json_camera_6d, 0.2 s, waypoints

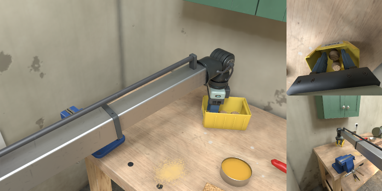R 260 64 979, 0 82 57, 11 -56 82, 46. Camera 1521, 0 -83 -56
{"arm": {"position": [0.260, 0.064, 0.979], "rotation": [-0.994, -0.060, 0.091, 0.109, -0.564, 0.819], "gripper": 0.046}}

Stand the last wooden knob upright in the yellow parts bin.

{"arm": {"position": [0.259, 0.034, 0.958], "rotation": [-0.994, -0.060, 0.090, 0.108, -0.564, 0.819], "gripper": 0.046}}
